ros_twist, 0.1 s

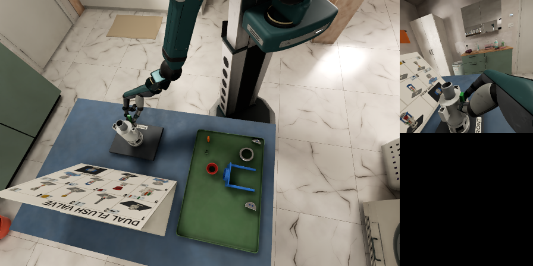R 136 -668 985, 57 -57 -60, -67 -74 7, 1, tips 15 34 124, 16 57 126, 6 44 70. Base. Camera 562 -524 1582, -39 10 -91, 41 91 -7

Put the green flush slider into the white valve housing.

twist: {linear: {x: 0.000, y: -0.002, z: -0.004}, angular: {x: 0.00, y: 0.00, z: 0.00}}
gripper: {position: 0.000}
thumb: {thumb_x: 0.000, thumb_y: 0.000, thumb_z: 0.000}
index: {index_x: 0.000, index_y: 0.000, index_z: 0.000}
middle: {middle_x: 0.000, middle_y: 0.000, middle_z: 0.000}
cmd_vel: {linear: {x: 0.000, y: 0.000}, angular: {z: 0.00}}
